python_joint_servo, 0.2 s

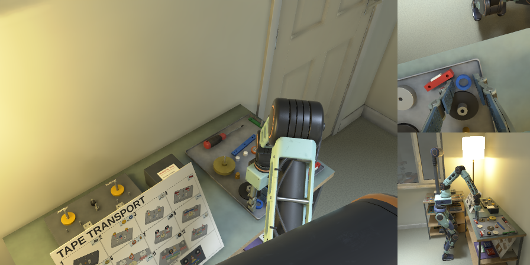R joints 49 45 3 102 -4 33 -43, 373 -365 26, 0 0 -100, 1 100 0, 44. Torso joints 374. Base. Camera -63 259 1056, 55 -46 -70, -65 -76 0
arm.servo_j([0.851, 0.787, 0.047, 1.773, -0.065, 0.582, -0.749])
arm.gripper.move(0.044)
torso.move(0.374)
base.move(0.000, 0.000, 0.000)

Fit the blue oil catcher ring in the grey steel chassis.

arm.servo_j([0.854, 0.785, 0.049, 1.777, -0.064, 0.575, -0.751])
